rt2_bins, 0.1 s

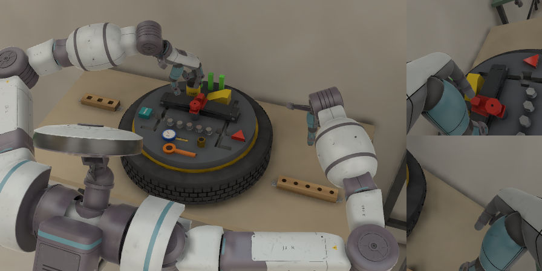R 729 -480 237, 0 0 -100, 100 0 0, 45, tips 22 13 153, 22 103 155, 9 55 93. L 740 -30 298, 1 1 -100, -71 70 0, 32, tips 22 -22 153, 21 -94 155, 9 -55 92. Base. Camera -501 -511 1359, 68 23 -70, 32 -95 0

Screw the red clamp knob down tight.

0 128 128 128 128 128 128 158 128 128 128 128 128 128 128 128 128 127 146 127 128 128 128 158 128 130 128 128 126 128 128 128 128 128 128 128
